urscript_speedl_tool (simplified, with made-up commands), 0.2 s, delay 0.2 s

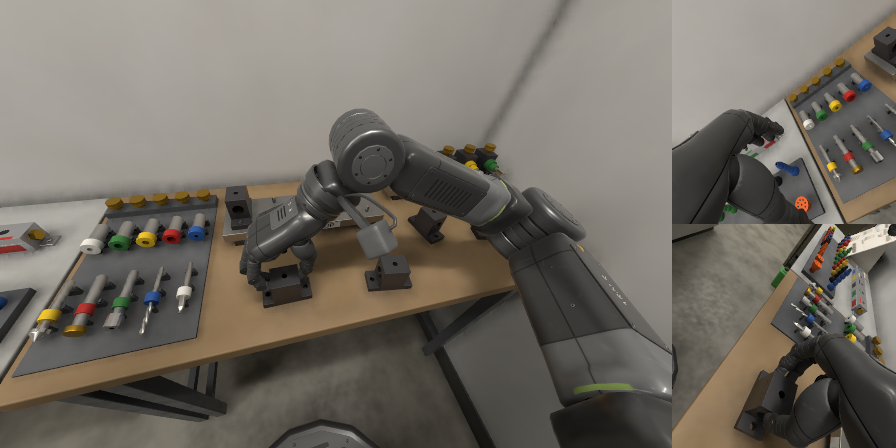R -59 311 182, 0 100 0, -97 0 -25, 37, tips 15 19 124, 24 72 125, 7 72 125, -10 40 62, -21 40 56. L -378 151 80, 0 100 0, 25 0 -97, 96, tips 15 12 123, 21 -106 124, 4 -106 125, -13 -107 122, -28 -104 102. Base. Head -15 31. Camera 363, 5 72 69, 100 -7 0

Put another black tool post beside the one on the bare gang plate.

right: speedl(in_tool([-0.003, 0.000, -0.047, 0.00, 0.00, 0.00]), a=5)
right: rq_move(194)
right: set_thumb([-0.005, -0.045, 0.020])
right: set_index([0.001, 0.021, 0.005])
right: set_middle([0.002, 0.026, 0.010])
right: set_ring([0.000, 0.005, -0.007])
right: set_little([-0.001, 0.005, -0.006])
left: speedl(in_tool([0.000, 0.000, 0.000, 0.00, 0.00, 0.00]), a=5)
left: rq_move(0)
left: set_thumb([0.000, 0.000, 0.000])
left: set_index([0.000, 0.000, 0.000])
left: set_middle([0.000, 0.000, 0.000])
left: set_ring([0.000, 0.000, 0.000])
left: set_little([0.000, 0.000, 0.000])
set_base([0.000, 0.000, 0.00])
set_head([0.00, 0.00])
